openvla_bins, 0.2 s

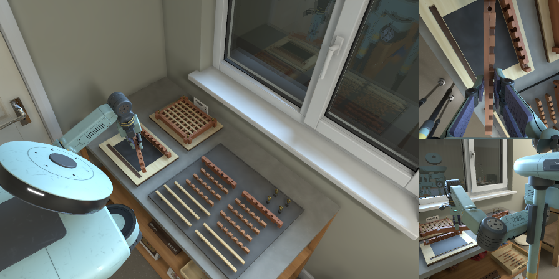R -308 20 1456, 8 61 79, 94 -31 14, 15. Base. Camera 1250, 4 -66 -75

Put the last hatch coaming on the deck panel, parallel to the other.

110 129 130 126 111 104 1 128 128 128
